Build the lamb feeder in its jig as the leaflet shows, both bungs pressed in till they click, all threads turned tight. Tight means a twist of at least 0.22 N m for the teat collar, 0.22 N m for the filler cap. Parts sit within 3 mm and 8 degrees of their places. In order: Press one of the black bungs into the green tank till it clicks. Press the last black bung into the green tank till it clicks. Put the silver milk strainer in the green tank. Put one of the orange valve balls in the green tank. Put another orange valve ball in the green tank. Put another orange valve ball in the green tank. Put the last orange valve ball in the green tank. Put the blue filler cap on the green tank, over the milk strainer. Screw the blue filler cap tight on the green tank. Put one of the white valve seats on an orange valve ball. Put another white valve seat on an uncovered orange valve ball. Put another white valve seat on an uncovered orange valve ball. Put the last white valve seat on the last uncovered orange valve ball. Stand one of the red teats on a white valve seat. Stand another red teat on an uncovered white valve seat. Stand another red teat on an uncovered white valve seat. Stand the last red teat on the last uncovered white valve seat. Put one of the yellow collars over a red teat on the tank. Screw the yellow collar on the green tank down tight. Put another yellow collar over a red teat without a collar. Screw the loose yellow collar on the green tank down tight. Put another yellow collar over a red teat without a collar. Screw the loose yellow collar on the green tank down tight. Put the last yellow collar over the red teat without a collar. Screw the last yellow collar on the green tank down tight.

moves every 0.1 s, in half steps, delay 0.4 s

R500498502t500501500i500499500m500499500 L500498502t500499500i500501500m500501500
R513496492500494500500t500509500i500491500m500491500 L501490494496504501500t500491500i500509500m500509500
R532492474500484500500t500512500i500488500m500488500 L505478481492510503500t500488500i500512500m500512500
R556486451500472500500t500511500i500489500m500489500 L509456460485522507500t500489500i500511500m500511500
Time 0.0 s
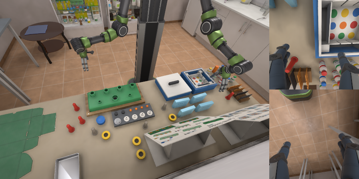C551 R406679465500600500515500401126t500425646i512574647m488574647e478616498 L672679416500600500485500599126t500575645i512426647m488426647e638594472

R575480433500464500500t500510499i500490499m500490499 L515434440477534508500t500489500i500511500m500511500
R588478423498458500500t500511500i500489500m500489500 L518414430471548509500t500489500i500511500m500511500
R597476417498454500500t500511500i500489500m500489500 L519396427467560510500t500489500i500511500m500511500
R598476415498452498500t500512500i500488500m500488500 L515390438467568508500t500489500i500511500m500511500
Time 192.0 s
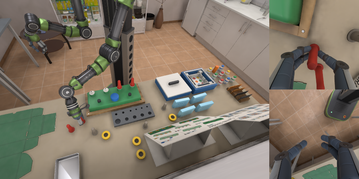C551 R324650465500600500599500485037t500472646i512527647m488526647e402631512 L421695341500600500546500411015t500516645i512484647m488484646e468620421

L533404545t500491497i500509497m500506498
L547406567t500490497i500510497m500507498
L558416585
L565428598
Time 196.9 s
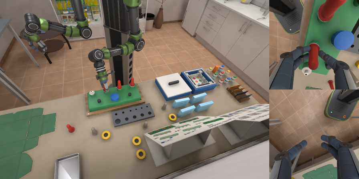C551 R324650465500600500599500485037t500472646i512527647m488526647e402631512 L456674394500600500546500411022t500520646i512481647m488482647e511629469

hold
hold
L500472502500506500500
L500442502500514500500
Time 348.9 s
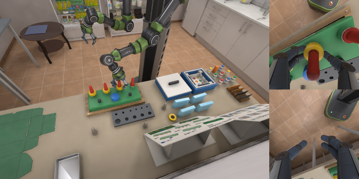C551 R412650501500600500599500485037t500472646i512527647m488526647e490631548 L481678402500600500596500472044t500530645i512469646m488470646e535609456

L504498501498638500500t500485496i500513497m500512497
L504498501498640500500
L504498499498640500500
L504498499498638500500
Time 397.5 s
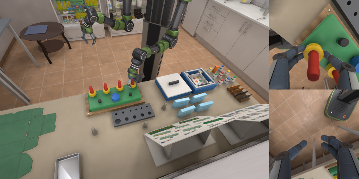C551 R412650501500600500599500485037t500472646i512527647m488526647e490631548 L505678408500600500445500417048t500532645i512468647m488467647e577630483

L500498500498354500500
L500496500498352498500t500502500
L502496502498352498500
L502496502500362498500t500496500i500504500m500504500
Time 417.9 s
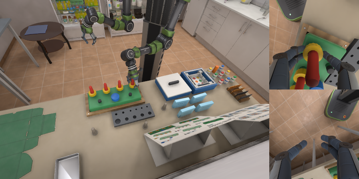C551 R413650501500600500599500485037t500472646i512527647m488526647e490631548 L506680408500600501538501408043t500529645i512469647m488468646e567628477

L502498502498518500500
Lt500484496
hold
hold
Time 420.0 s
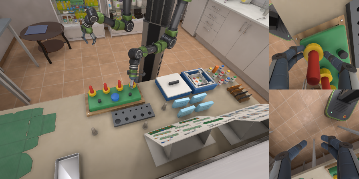C551 R412650501500600500599500485037t500472646i512527647m488526647e490631548 L506679409500600501491501400052t500534645i512466647m488465647e573630481

L502498502500492500500t500497499i500503499m500503499
L502498500500502500500t500488497i500510497m500510498
L500500500500522500500t500479494i500517496m500517496
L500500500500540500500t500478493i500518496m500518496
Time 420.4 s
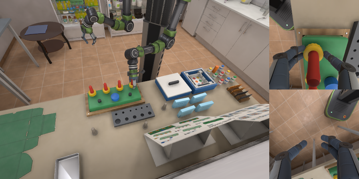C551 R412650501500600500599500485037t500472646i512527647m488526647e490631548 L506679409499600500524500403047t500532645i512469647m488467647e570629479

L500500500500538500500i500518495m500519495
Lt500480494i500517496m500517496
Lt500482495i500515496m500516496
Lm500515497
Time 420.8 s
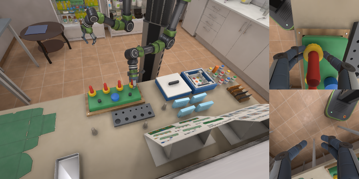C551 R412650501500600500599500485037t500472646i512527647m488526647e490631548 L506680409500600500516500401043t500530645i512470646m488469646e571629480

Lt500483496i500514497
Lt500484496
Lt500492498i500507499m500507499
Lt500499500i500501500m500501500
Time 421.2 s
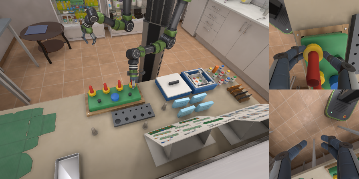C551 R412650501500600500599500485037t500472646i512527647m488526647e490631548 L506680408500600500507500400043t500530645i512470646m488469646e572629480

Lt500501500i500499500m500499500
Lt500502500i500497500m500497500
Lt500503500i500497500m500496500
Lt500506500i500494500m500494500
Lt500506500m500496500
Lm500498500
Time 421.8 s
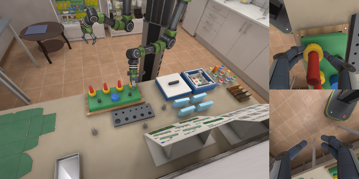C551 R412650501500600500599500485037t500472646i512527647m488526647e490631548 L505680408500600500506500400047t500532645i512468647m488467647e572629480

Lt500502501
hold
hold
hold
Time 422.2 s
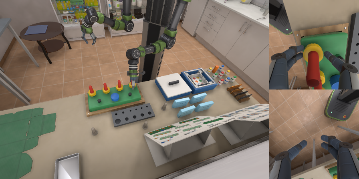C551 R412650501500600500599500485037t500472646i512527647m488526647e490631548 L505680408500600500506500400058t500537645i512463647m488462647e572629480

L502472502500496500500
L502444502500492500500
L500412502500486500500
L504394501500482500500t500496500i500504500m500504500
L524390500500478500500t500495500i500505500m500505500
L550398497502476500500t500495500i500505500m500505500
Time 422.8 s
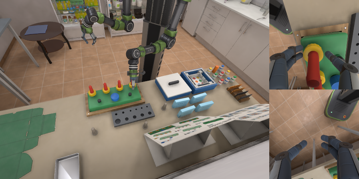C551 R412650501500600500599500485037t500472646i512527647m488526647e490631548 L506678408500600500506500400060t500539646i512462647m488462646e572629480

L586426492502476500500t500496500i500505500m500505500
L614452489502476500500t500494498i500505499m500504499
L634476488500476498500t500498500i500502500m500502500
L640484487500474498500m500501500
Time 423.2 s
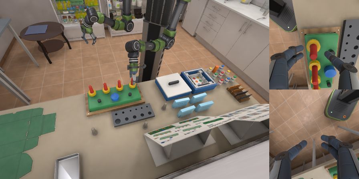C551 R412650501500600500599500485037t500472646i512527647m488526647e490631548 L507661408499600499517500401053t500535646i512466647m488465647e570629478

L640490487500474498500
L640490487500476498500
L640490487500476498500
L640490487500476498500
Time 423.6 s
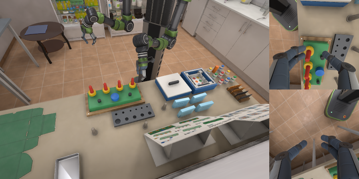C551 R412650501500600500599500485037t500472646i512527647m488526647e490631548 L525653406499600500530500405044t500531645i512470646m488469646e577630482

L638490487500476498500
L634492488500476498500
L624492487500478498500
L608492490500480498500
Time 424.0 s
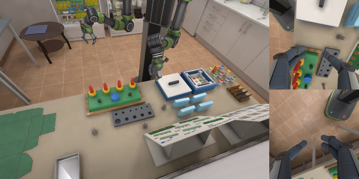C551 R413650501500600500599500485037t500472646i512527647m488526647e490631548 L548652404499600500543500410045t500532646i512469647m488469646e583631488

L588492492500484498500
L568494494500488498500
L542496496
hold
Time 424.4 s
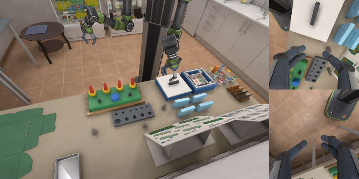C551 R413650501500600500599500485037t500472646i512527647m488526647e490631547 L569650402499600500555501416045t500532646i512469647m488469646e585631491

hold
hold
hold
hold
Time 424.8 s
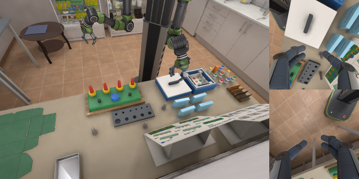C551 R413650500500600500599500485037t500472646i512527647m488526647e490631547 L580650401500600500560501420045t500532646i512469647m488469646e584631491

hold
hold
hold
hold
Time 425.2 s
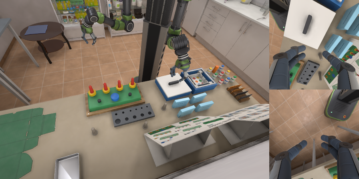C551 R413650501500600500599500485037t500472646i512527647m488526647e490631547 L580650401500600500560500420045t500532646i512469647m488469646e584631491

hold
hold
hold
hold
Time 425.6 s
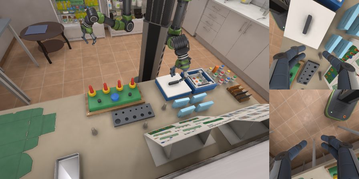C551 R413650501500600500599500485037t500472646i512527647m488526647e490631547 L580650401500600500560500420045t500532646i512469647m488469646e584631491

done
